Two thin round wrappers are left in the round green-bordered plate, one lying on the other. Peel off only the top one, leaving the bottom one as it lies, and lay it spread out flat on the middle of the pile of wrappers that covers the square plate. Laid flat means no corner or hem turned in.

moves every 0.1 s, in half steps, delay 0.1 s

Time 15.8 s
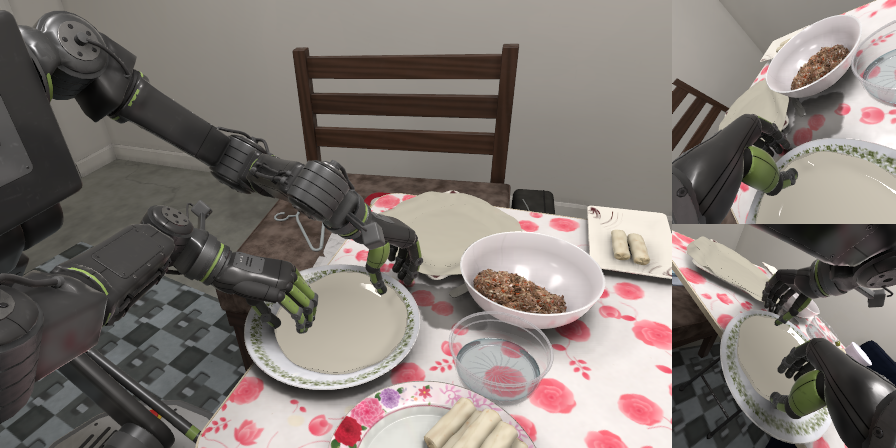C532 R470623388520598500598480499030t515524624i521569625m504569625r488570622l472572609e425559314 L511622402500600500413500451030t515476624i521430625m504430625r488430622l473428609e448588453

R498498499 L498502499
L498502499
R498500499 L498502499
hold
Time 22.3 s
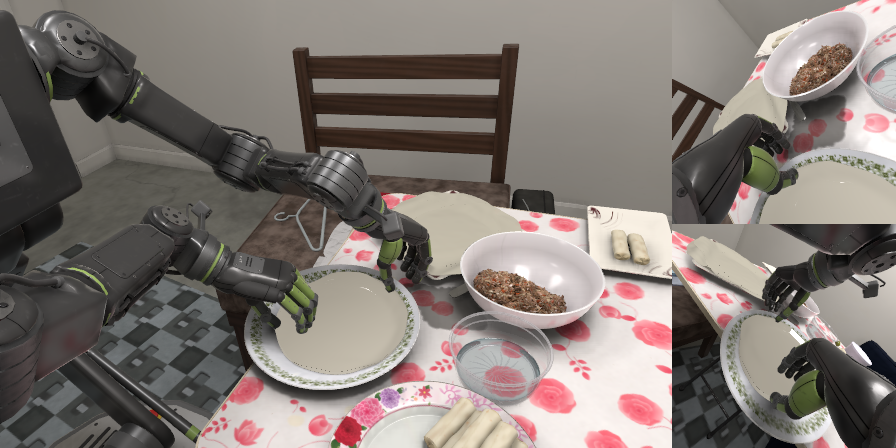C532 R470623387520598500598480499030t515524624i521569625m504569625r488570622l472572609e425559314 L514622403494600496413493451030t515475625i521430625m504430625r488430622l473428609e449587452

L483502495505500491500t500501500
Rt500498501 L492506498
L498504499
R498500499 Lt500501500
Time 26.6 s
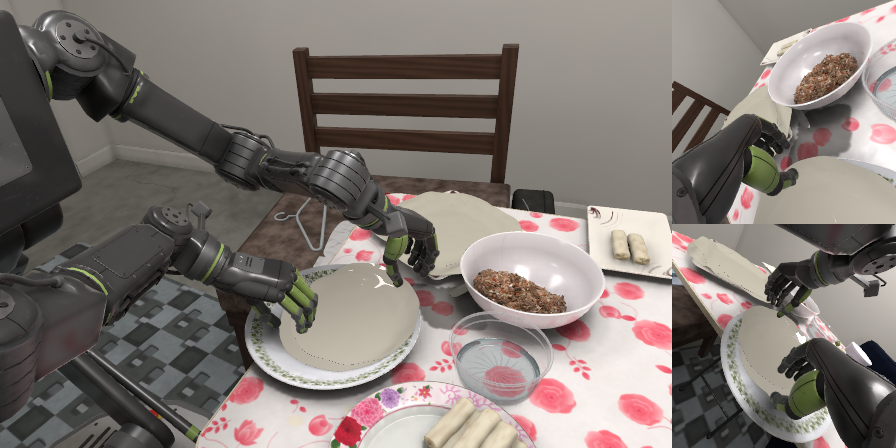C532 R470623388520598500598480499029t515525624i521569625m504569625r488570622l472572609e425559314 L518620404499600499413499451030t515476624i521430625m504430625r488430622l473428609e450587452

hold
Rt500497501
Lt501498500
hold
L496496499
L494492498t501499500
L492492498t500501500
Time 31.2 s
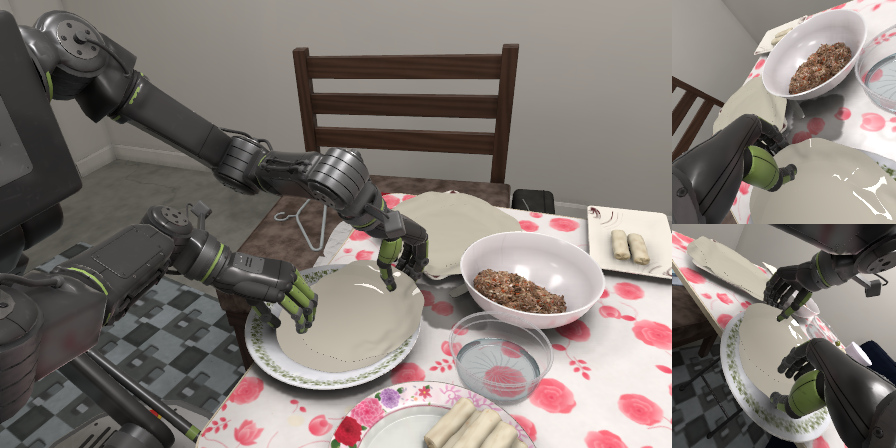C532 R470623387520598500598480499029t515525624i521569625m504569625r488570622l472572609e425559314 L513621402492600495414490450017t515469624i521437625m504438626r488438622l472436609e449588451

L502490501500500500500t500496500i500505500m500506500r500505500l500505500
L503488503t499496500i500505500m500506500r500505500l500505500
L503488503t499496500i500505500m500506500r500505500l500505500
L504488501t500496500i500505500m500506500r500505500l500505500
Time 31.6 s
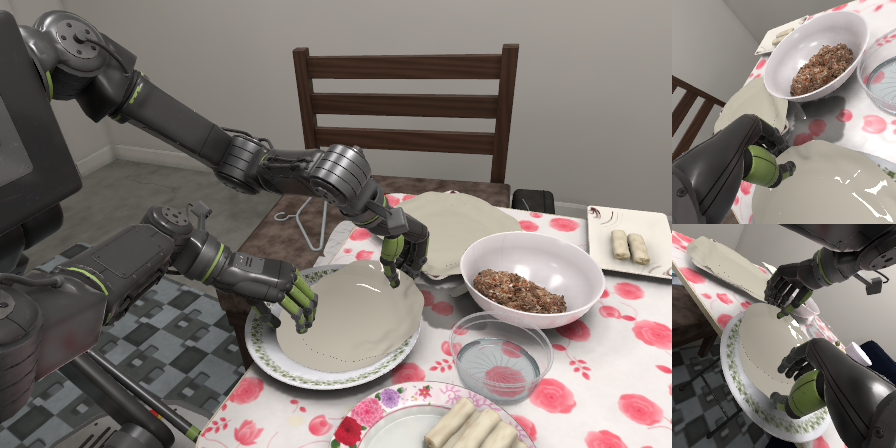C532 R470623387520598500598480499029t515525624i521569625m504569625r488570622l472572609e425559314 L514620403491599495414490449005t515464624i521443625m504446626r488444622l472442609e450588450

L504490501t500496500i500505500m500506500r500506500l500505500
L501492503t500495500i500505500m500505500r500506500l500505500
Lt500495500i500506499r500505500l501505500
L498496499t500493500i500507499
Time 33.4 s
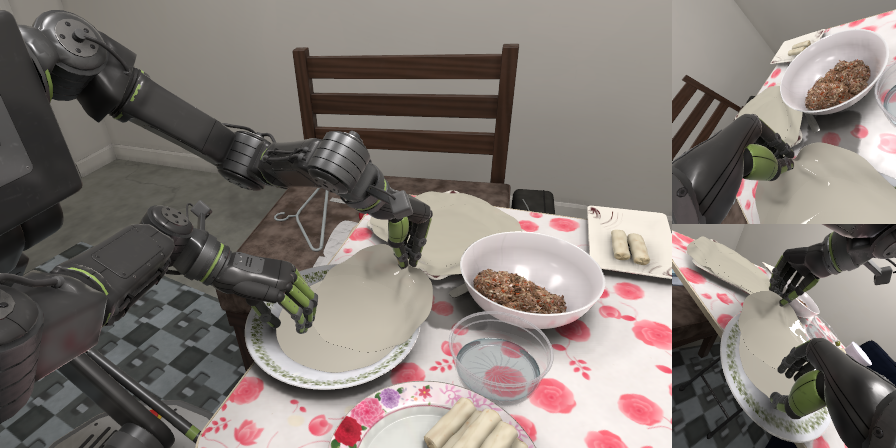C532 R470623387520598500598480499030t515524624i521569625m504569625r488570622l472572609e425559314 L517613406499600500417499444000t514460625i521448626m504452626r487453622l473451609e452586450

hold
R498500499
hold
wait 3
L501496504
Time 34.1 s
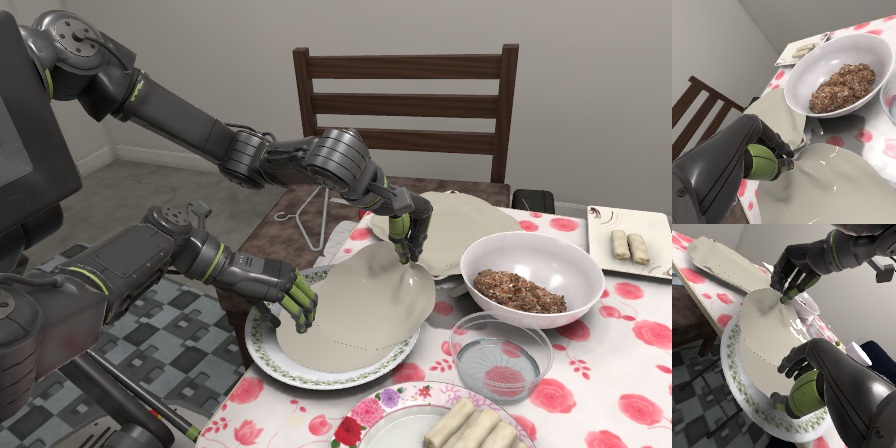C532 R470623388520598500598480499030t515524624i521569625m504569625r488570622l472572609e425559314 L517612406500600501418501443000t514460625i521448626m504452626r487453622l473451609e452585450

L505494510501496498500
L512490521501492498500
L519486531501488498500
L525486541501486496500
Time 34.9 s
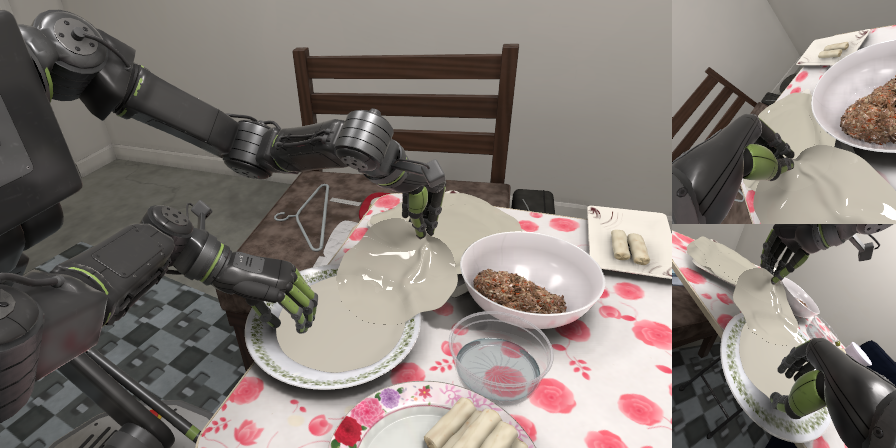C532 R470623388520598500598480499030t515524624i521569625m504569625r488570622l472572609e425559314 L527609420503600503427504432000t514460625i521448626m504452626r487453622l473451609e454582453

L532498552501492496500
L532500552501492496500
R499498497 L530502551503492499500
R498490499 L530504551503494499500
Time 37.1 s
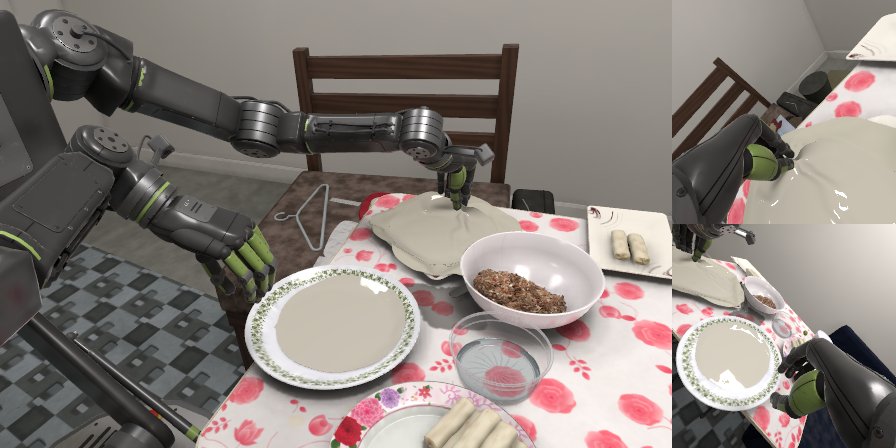C532 R461593372514599497598485485030t515524625i521569625m504569625r488570622l472572609e424547300 L549620457506600507436509423000t514460625i522448626m504452626r487453622l473451609e457575460

L499498502t501513500i499482501m500482500r499482500l500482500
L501496504t501516500i500480500m501483499r501488499l500486500
L504496508i500489499r501491499l501493499
L505494510t500505500i500498499m500496500r501495500l501495499
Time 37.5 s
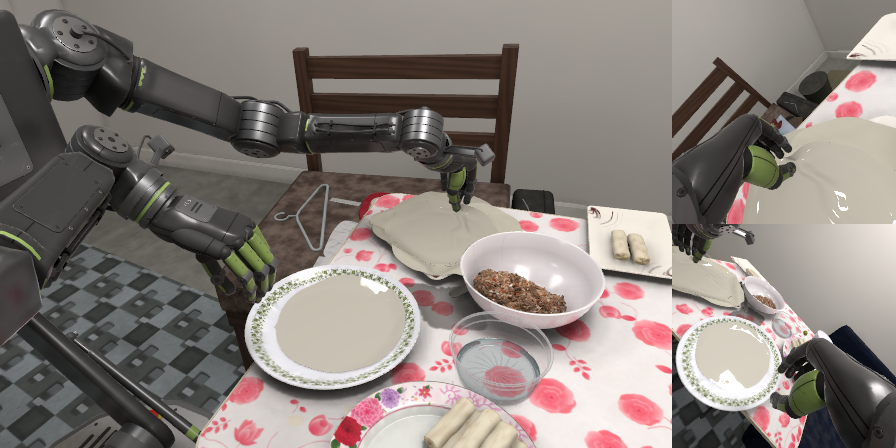C532 R461593372514599497598485485030t515524625i521569625m504569625r488570622l472572609e424547301 L550621458506600507436509423020t515470625i521433627m504436625r487436622l472434610e457575460

L507494511i500502499
L510492516
L511490518
L511486518
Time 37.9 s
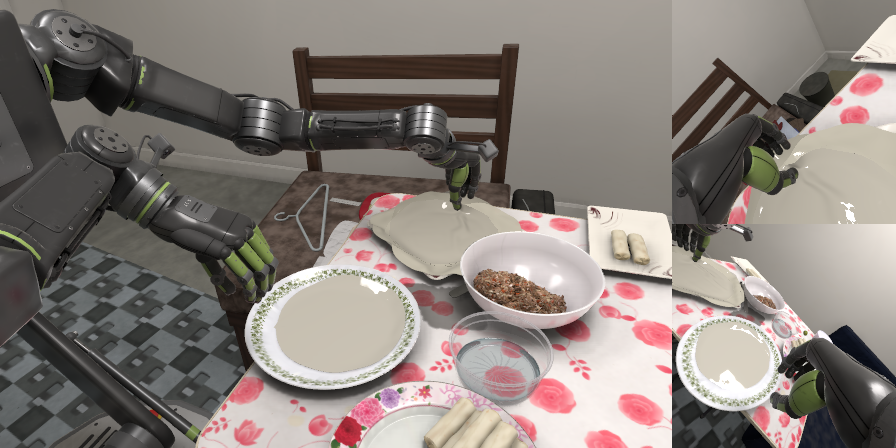C532 R461593372514599497598485485030t515524625i521569625m504569625r488570622l472572609e424547301 L552620461506600507436509423028t515475625i521432625m504432625r488431622l473430609e458573459

L511478518
L509472518
L500460519501504498500
L487448521501508498500
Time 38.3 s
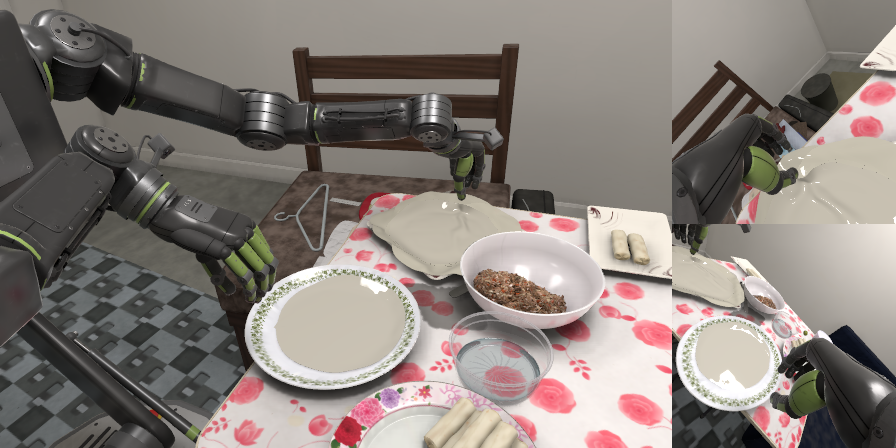C532 R461593372514599497598485485030t515524625i521569625m504569625r488570622l472572609e424547301 L555616465506600507437509423028t515475625i521432625m504432625r488431622l473430609e460571459

L464440522503514499500
L447432521503520499500e452482585
L440430519503524497500
L438428518503526499500
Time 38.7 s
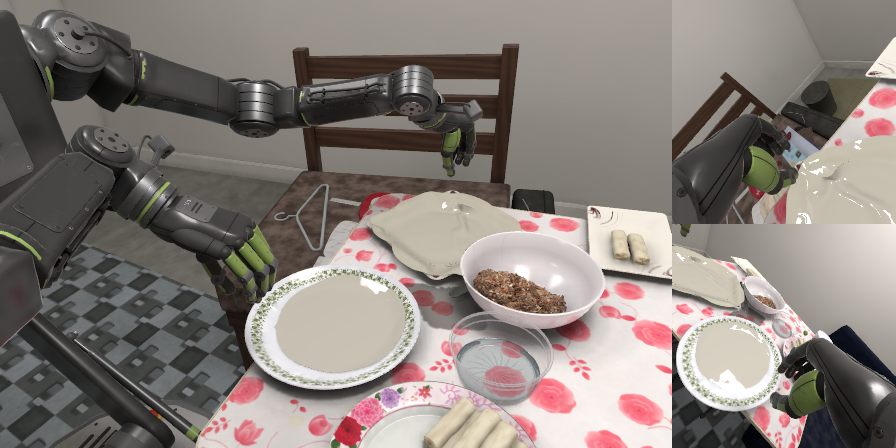C532 R461593372514599497598485485030t515524625i521569625m504569625r488570622l472572609e424547300 L549604470508599508429511430028t515475625i521432625m504432625r488431622l473430609e454568472

L438430516501524498500
L441434515501522498500
L453446510503518499500
L468462507502514501500
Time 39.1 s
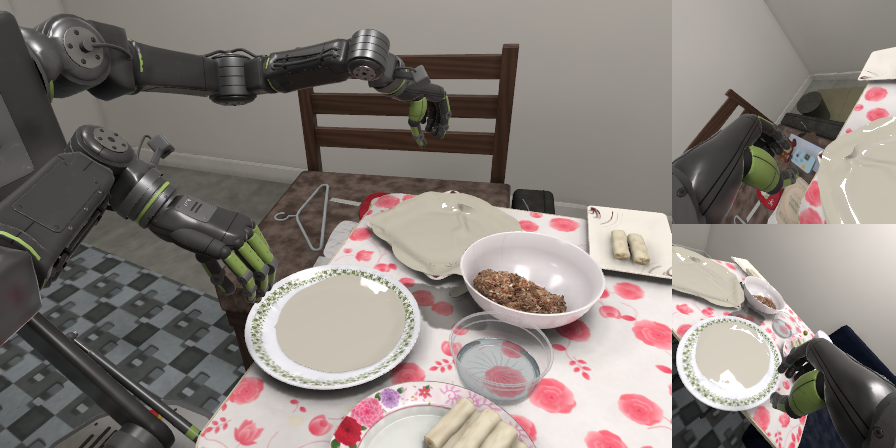C532 R461593372515599497598485485030t515524625i521569625m504569625r488570622l472572609e424547300 L536590474512599508418514444028t515475625i521432625m504432625r488431622l473430609e441558490

L484480503
hold
L499498497
hold
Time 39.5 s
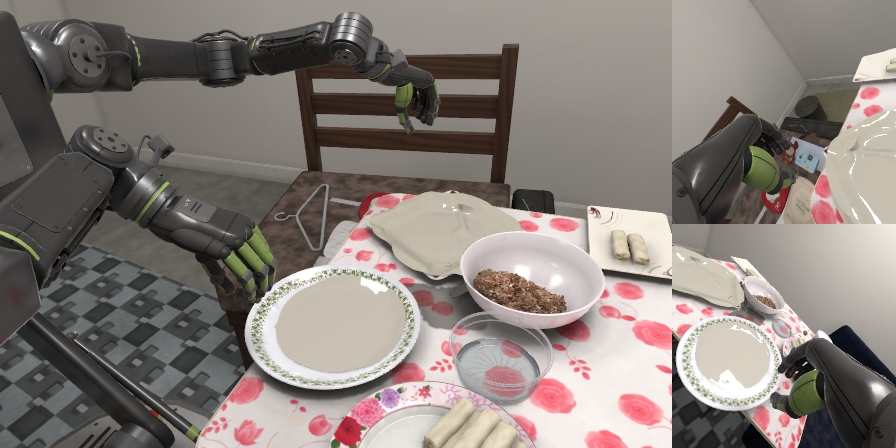C532 R461593372515599497598485485030t515524625i521569625m504569625r488570622l472572609e424547300 L532585475512599508415514450028t515475625i521432625m504432625r488431622l473430609e438552495

hold
L501504492497498501500
L504512482494496505500
L511522466491490508500
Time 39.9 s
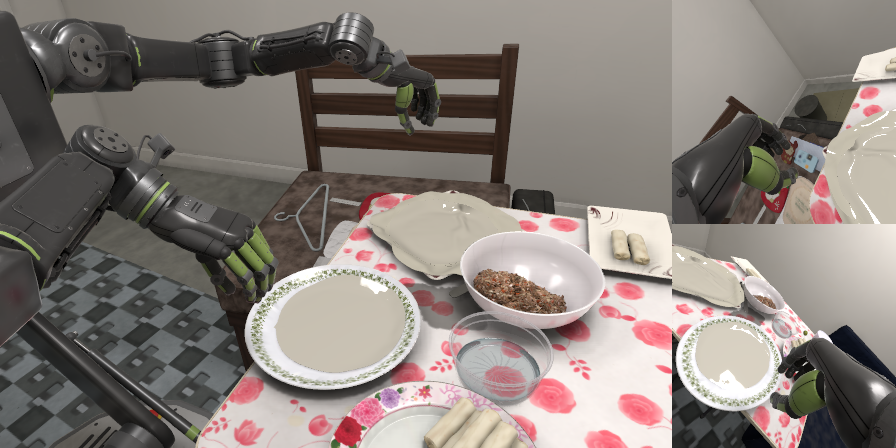C532 R461593372515599497598485485030t515524625i521569625m504569625r488570622l472572609e424547300 L532586474511599507415513449028t515475625i521432625m504432625r488431622l473430609e438553494

L518534449489486513500
L524544436486482517500
L527548429484482518500
L525548428483482520500
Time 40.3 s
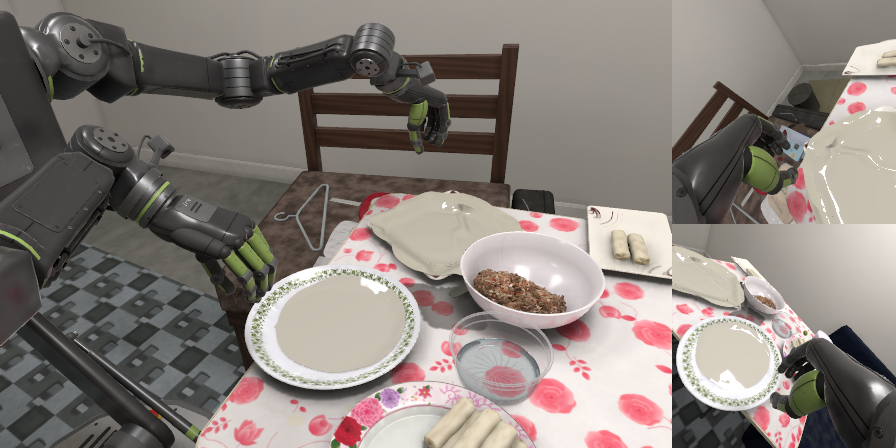C532 R461593372515599497598485485030t515524625i521569625m504569625r488570622l472572609e424547300 L536593464501600500420501440028t515475625i521432625m504432625r488431622l473430609e448562483

L524548432486482519500
L520546452487484515500
L517544474490488512500
L514546494494492506500
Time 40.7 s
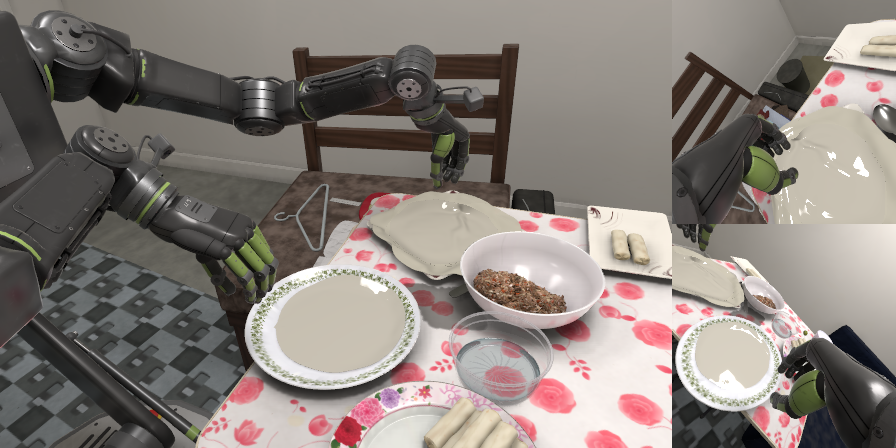C532 R461593372514599497598485485030t515524625i521569625m504569625r488570622l472572609e424547300 L541604449488598488430483431028t515475625i521432625m504432625r488431622l473430609e458568466

L513544506495494503500
L509534511495496503500
L506522508
L501510504
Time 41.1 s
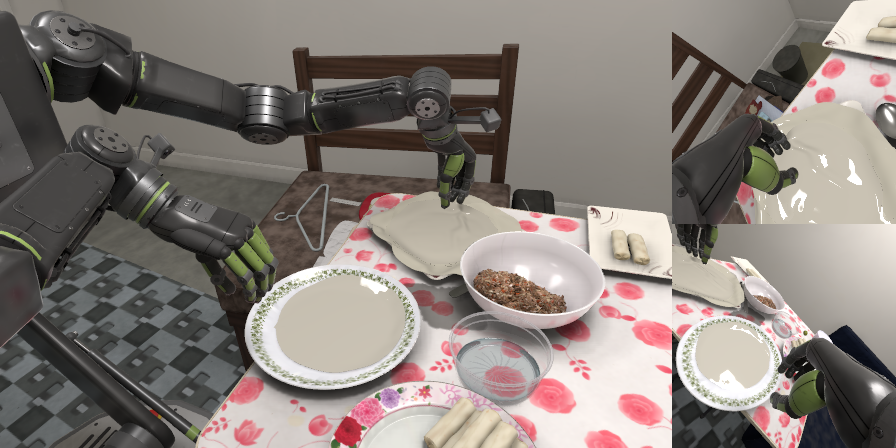C532 R461593372515599497598485485030t515524625i521569625m504569625r488570622l472572609e424547301 L544614449484597482434476429028t515475625i521432625m504432625r488431622l473430609e461569461

hold
hold
hold
L501504503
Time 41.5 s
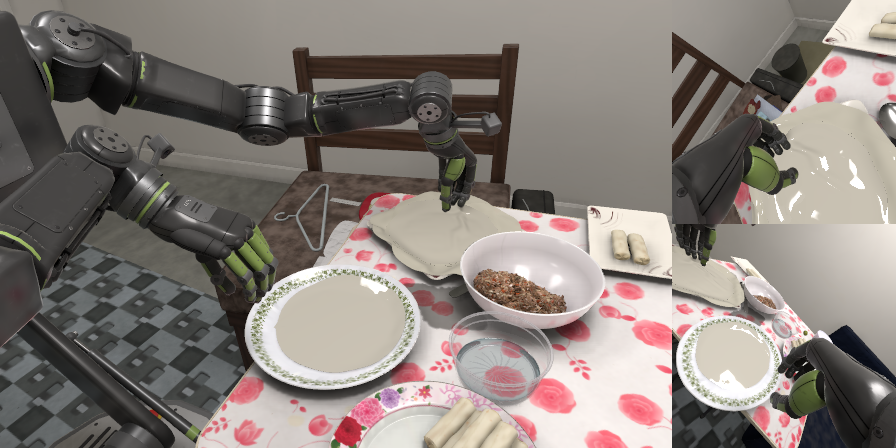C532 R461593372515599497598485485030t515524625i521569625m504569625r488570622l472572609e424547301 L544616450484597482434476429028t515475625i521432625m504432625r488431622l473430609e461569461

L505512506
L506512508
L508508509500500500500
L508504509
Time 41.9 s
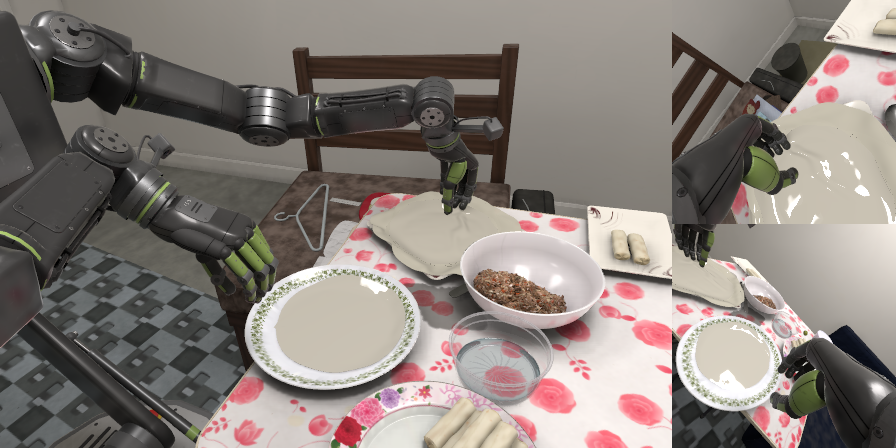C532 R461593372514599497598485485030t515524625i521569625m504569625r488570622l472572609e424547300 L546619452484597482434476429028t515475625i521432625m504432625r488431622l473430609e461569460

L507500511
L507498511
L507498511
hold
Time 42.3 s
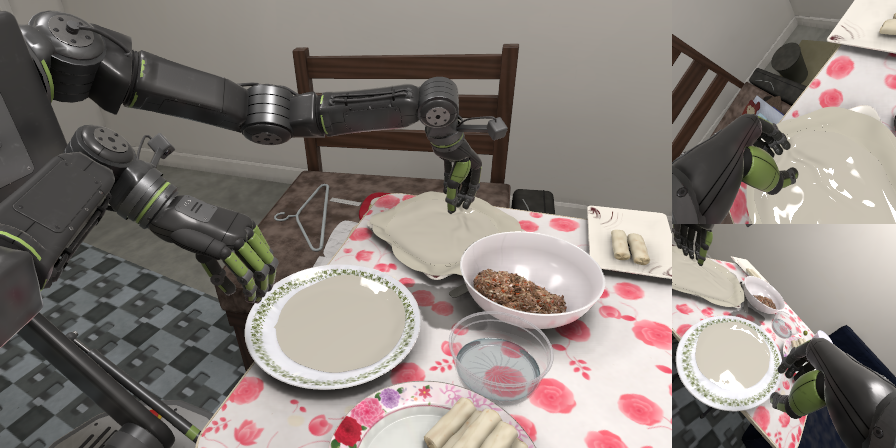C532 R461593372515599497598485485030t515524625i521569625m504569625r488570622l472572609e424547300 L548619454484597482434476429028t515475625i521432625m504432625r488431622l473430609e463568458

hold
hold
L498498499
L497500501
L500500500
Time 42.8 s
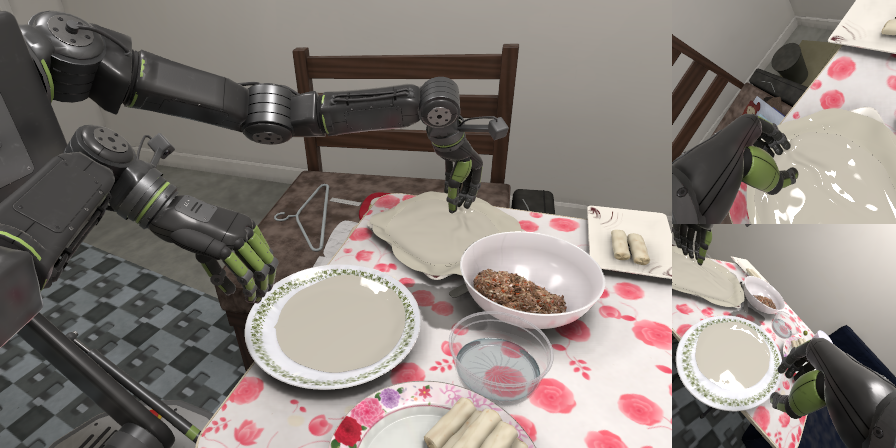C532 R461593372515599497598485485030t515524625i521569625m504569625r488570622l472572609e424547300 L549620455484597482434476429028t515475625i521432625m504432625r488431622l473430609e463568458

L499500502
L499500502
hold
L500498500
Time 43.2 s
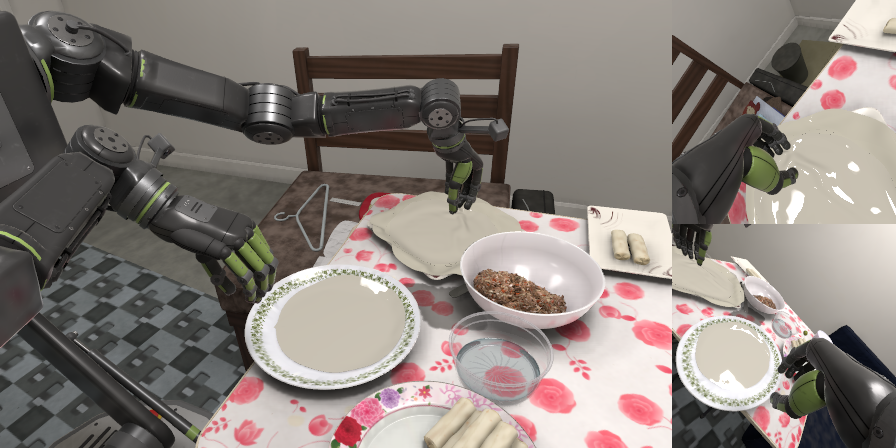C532 R461593372514599497598485485030t515524625i521569625m504569625r488570622l472572609e424547300 L549621455484597482434476429028t515475625i521432625m504432625r488431622l473430609e463568457

L500498500
L499498502
L499498502
hold
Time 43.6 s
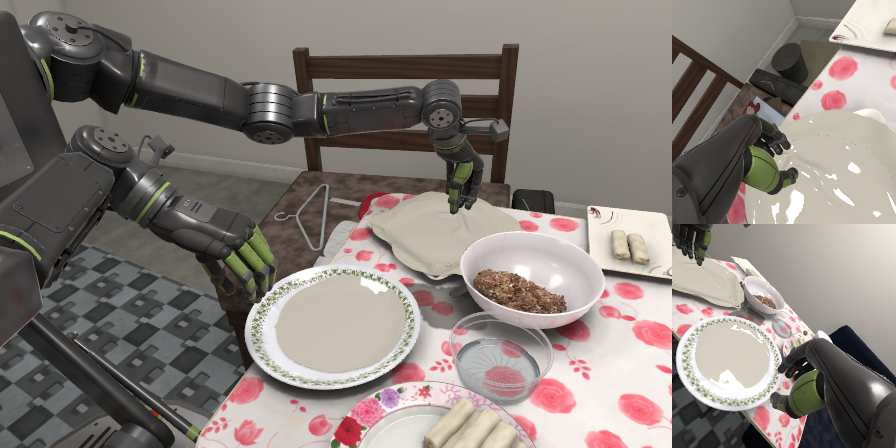C532 R461593372514599497598485485030t515524625i521569625m504569625r488570622l472572609e424547300 L549621455484597482434476429028t515475625i521432625m504432625r488431622l473430609e464567457

hold
L498498499
hold
L498500499
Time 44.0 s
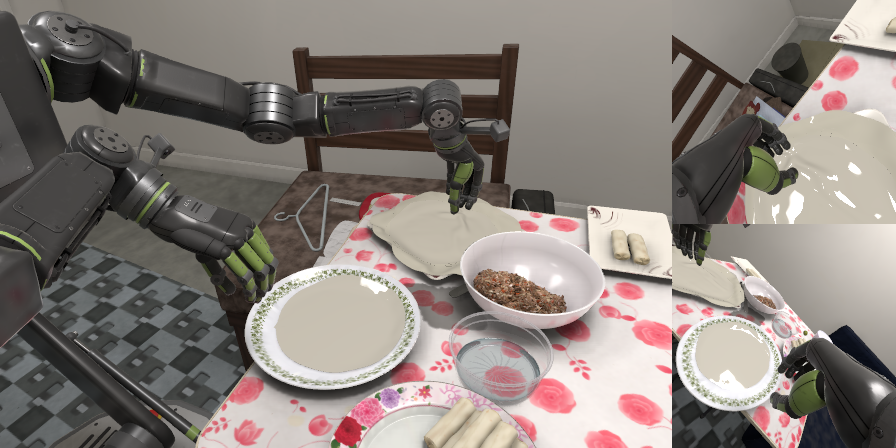C532 R461593372515599497598485485030t515524625i521569625m504569625r488570622l472572609e424547300 L550621456484597482434476429028t515475625i521432625m504432625r488431622l473430609e464567457

L497500501
L499500502
L499500502
hold
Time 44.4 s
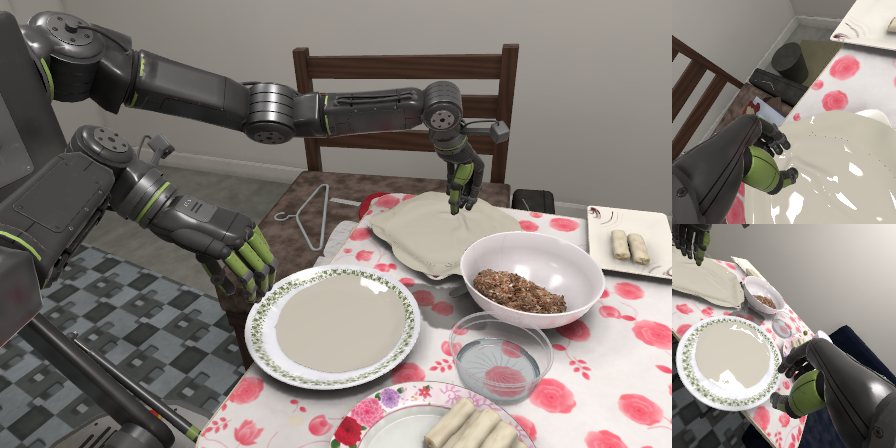C532 R461593372515599497598485485030t515524625i521569625m504569625r488570622l472572609e424547300 L550622456484597482434476429028t515475625i521432625m504432625r488431622l473430609e464567456

L498498499
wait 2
L499482502
L499468504
L488454511503504497500
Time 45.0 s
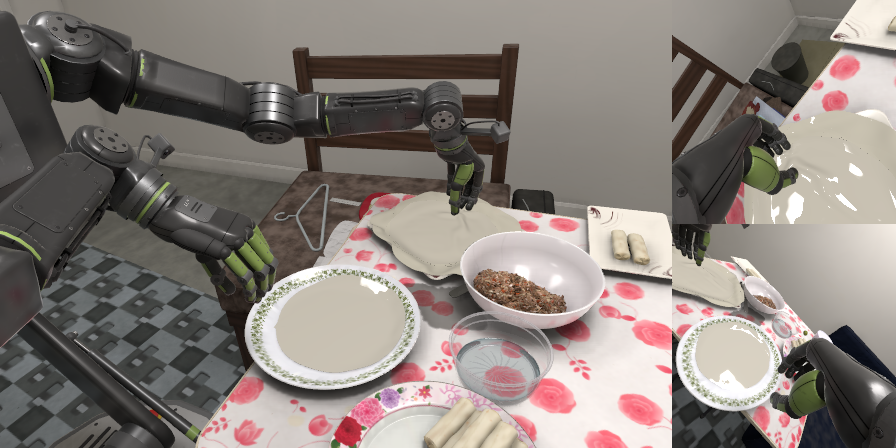C532 R461593372514599497598485485030t515524625i521569625m504569625r488570622l472572609e424547300 L550621456484597482434476429028t515475625i521432625m504432625r488431622l473430609e464567456

L472446521506508494500
L459440531509512490500
L449438534512516489500
L456450526509514490500
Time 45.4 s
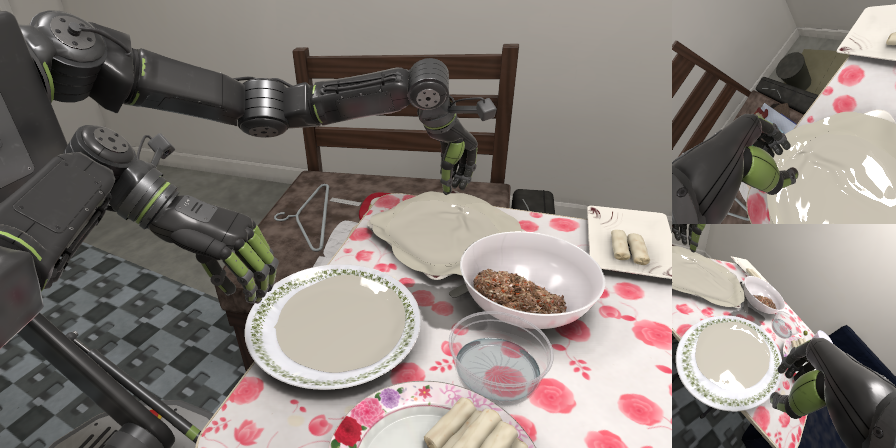C532 R461593372514599497598485485030t515524625i521569625m504569625r488570622l472572609e424547301 L546611461488598487429482432028t515475625i521432625m504432625r488431622l473430609e459567467

L470466516506510494500
L486482506
hold
hold
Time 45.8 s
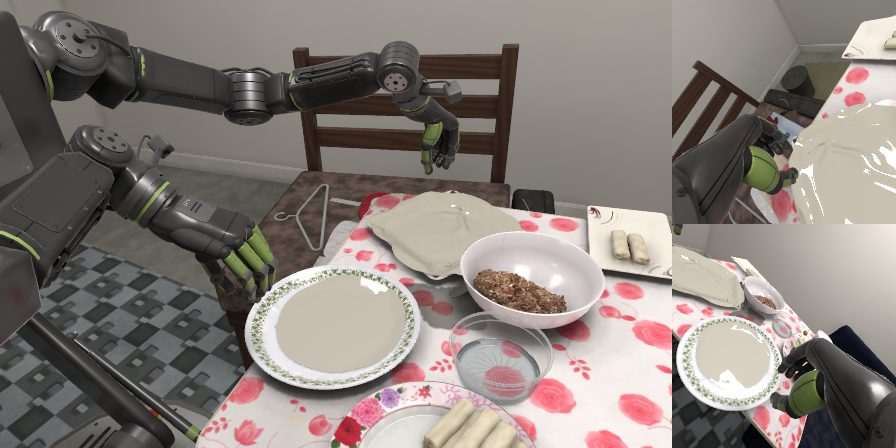C532 R461593372515599497598485485030t515524625i521569625m504569625r488570622l472572609e424547300 L539603465492599493423490436028t515475625i521432625m504432625r488431622l473430609e452566477

hold
hold
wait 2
L496498501
hold
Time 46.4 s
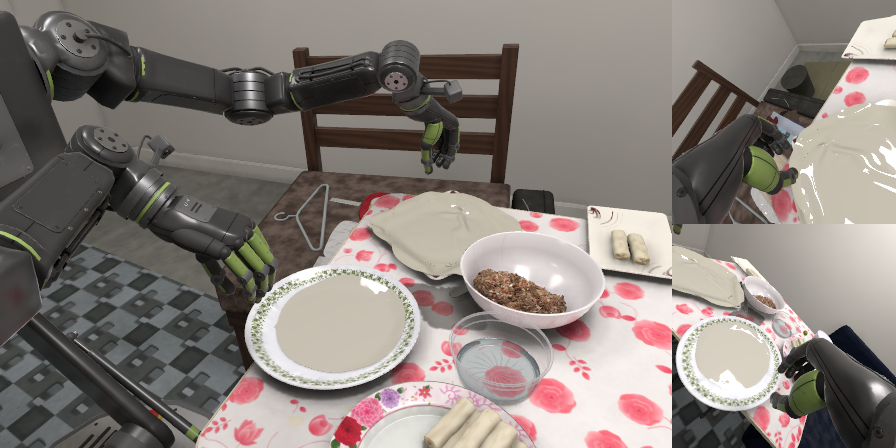C532 R461593372514599497598485485030t515524625i521569625m504569625r488570622l472572609e424547300 L539603465492599493424489436028t515475625i521432625m504432625r488431622l473430609e452566477

hold
hold
hold
hold
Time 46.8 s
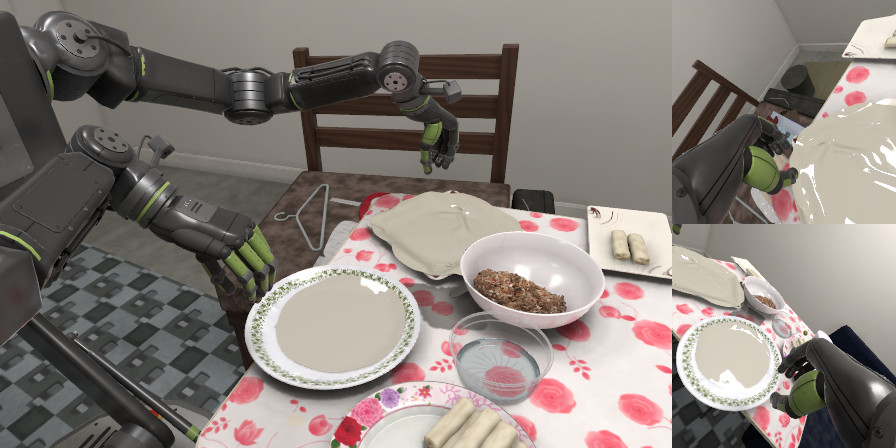C532 R461593372515599497598485485030t515524625i521569625m504569625r488570622l472572609e424547300 L539603465492599493424489436028t515475625i521432625m504432625r488431622l473430609e451566477

hold
hold
hold
hold
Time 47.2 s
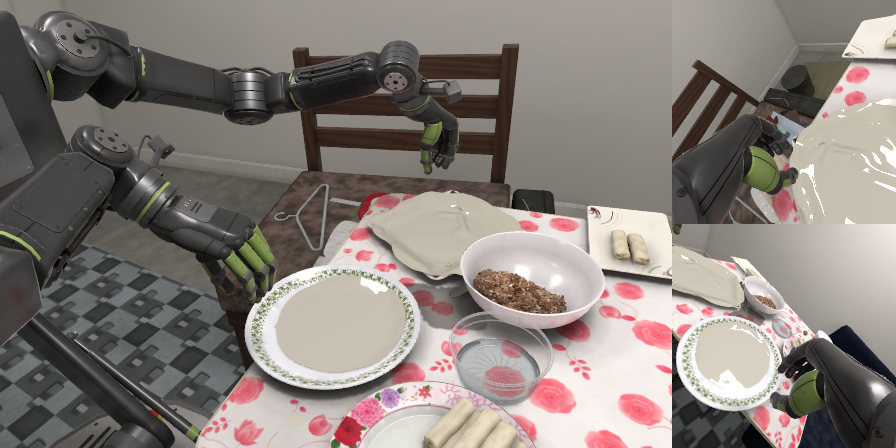C532 R461593372515599497598485485030t515524625i521569625m504569625r488570622l472572609e424547300 L539603465492599493424489436028t515475625i521432625m504432625r488431622l473430609e451566477

done
